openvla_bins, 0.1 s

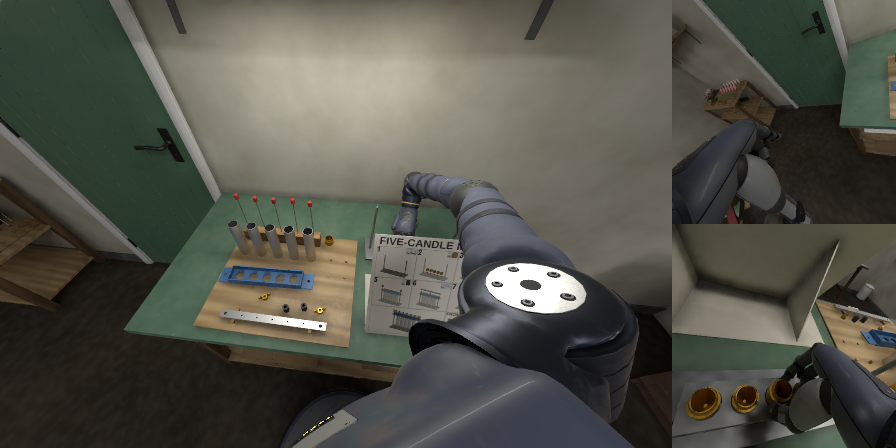R 268 73 818, 21 76 61, -54 61 -58, 16, tips 15 26 124, 15 68 125, 7 45 62, -10 43 56, -22 42 50. L -580 205 118, 0 68 73, 57 60 -56, 72, tips 15 12 123, 16 -105 124, 6 -43 74, -10 -40 66, -22 -39 60. Base. Head -35 47. Camera 689, 0 -68 -73

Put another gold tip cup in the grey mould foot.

128 129 129 128 128 128 1 128 128 128 128 128 128 128 128 128 128 128 128 128 128 128 128 128 128 128 128 128 190 128 128 128 128 128 128 128 128 128 128 128 128 128 128 128 128 128 128 128 128
